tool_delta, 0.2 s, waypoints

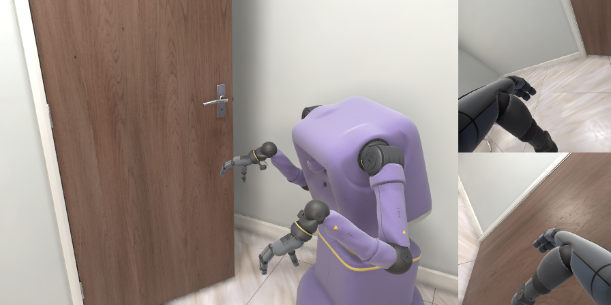R 7 783 1677, -37 92 12, -93 -37 2, 83, tips 17 -11 104, 26 92 107, 7 92 107. L 139 765 1012, 0 100 0, 97 0 25, 83, tips 17 11 104, 26 -92 107, 7 -92 107. Camera 1481, -1 37 93, 100 1 0

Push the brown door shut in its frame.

R486511497493493508500t500500500 L500500500
